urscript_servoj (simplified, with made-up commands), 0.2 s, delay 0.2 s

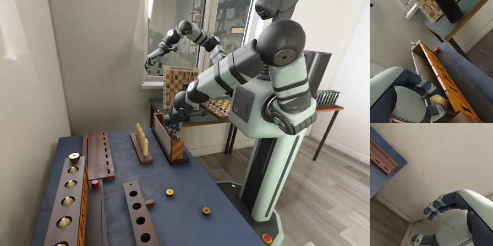R joints 168 55 39 103 70 -19 -50, 473 -350 291, 0 0 -100, 100 1 0, 33, tips 13 16 105, 20 62 106, 6 62 105, -8 33 56. L joints 141 21 30 118 -4 -19 -63, 416 25 112, -7 -5 -100, -25 97 -3, 12, tips 12 -27 104, 18 -53 106, 4 -50 104, -8 -34 56. Torso joints 505. Base. Camera 562 669 463, -25 -88 -41, -97 23 10
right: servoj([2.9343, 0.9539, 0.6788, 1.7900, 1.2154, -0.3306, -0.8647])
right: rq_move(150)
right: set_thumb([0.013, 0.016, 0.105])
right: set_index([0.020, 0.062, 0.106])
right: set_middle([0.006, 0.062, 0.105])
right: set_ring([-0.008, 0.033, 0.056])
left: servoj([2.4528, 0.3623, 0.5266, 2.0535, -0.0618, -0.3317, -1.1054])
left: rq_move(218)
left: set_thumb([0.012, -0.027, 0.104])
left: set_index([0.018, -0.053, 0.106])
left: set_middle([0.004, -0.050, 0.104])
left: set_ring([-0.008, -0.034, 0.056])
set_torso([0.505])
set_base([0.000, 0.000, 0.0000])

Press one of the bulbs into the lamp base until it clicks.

right: servoj([2.9288, 0.9504, 0.6787, 1.7849, 1.2121, -0.3314, -0.8656])
right: set_thumb([0.013, 0.016, 0.104])
right: set_middle([0.005, 0.063, 0.105])
left: servoj([2.4182, 0.3591, 0.5116, 2.0527, -0.0710, -0.3061, -1.1314])
left: rq_move(255)
left: set_thumb([0.016, -0.056, 0.092])
left: set_index([0.017, -0.037, 0.100])
left: set_middle([0.005, -0.039, 0.099])
left: set_ring([-0.008, -0.034, 0.053])
